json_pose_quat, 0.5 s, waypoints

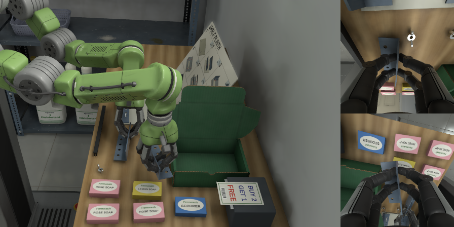R 499 -316 125, 0 0 -100, -97 -22 0, 0, tips 18 -5 145, 18 7 146, -18 10 143, -18 -3 145. L 414 -101 43, -1 -36 -93, 100 -3 0, 0, tips 18 6 146, 18 -6 146, -18 -7 146, -18 5 145. Base. Camera 467 -964 791, 7 79 -61, 100 -4 6
{"right": {"position": [0.499, -0.316, 0.125], "rotation": [0.002, 0.782, -0.623, 0.002], "gripper": 0.000, "thumb": [0.018, -0.005, 0.145], "index": [0.018, 0.007, 0.146], "middle": [-0.018, 0.010, 0.143], "ring": [-0.018, -0.003, 0.145]}, "left": {"position": [0.414, -0.101, 0.043], "rotation": [0.127, 0.705, 0.685, -0.131], "gripper": 0.000, "thumb": [0.018, 0.006, 0.146], "index": [0.018, -0.006, 0.146], "middle": [-0.018, -0.007, 0.146], "ring": [-0.018, 0.005, 0.145]}, "base": [0.000, 0.000, 0.000]}

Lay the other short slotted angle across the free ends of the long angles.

{"right": {"position": [0.485, -0.285, 0.126], "rotation": [0.002, 0.749, -0.662, 0.001], "thumb": [0.018, 0.020, 0.129], "index": [0.018, -0.032, 0.116], "middle": [-0.018, -0.020, 0.124], "ring": [-0.019, 0.023, 0.129]}, "left": {"position": [0.434, -0.019, 0.096], "rotation": [0.105, 0.709, 0.688, -0.113], "thumb": [0.018, -0.021, 0.129], "index": [0.018, 0.033, 0.118], "middle": [-0.018, 0.029, 0.120], "ring": [-0.018, -0.031, 0.119]}}
